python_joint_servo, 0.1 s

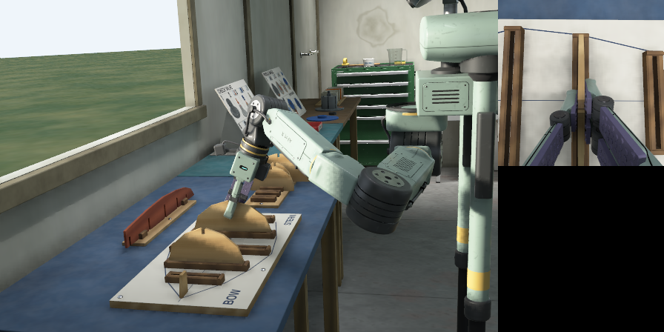R joints -84 86 67 132 95 93 -46, 639 117 78, 41 -1 -91, -1 -100 0, 5. Torso joints 618. Base. Camera 252 1395 477, 25 -94 -22, -97 -24 -6
arm.servo_j([-1.464, 1.499, 1.172, 2.312, 1.658, 1.624, -0.798])
arm.gripper.move(0.005)
torso.move(0.618)
base.move(0.000, 0.000, 0.000)

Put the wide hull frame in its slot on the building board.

arm.servo_j([-1.464, 1.497, 1.174, 2.313, 1.660, 1.622, -0.798])
arm.gripper.move(0.029)
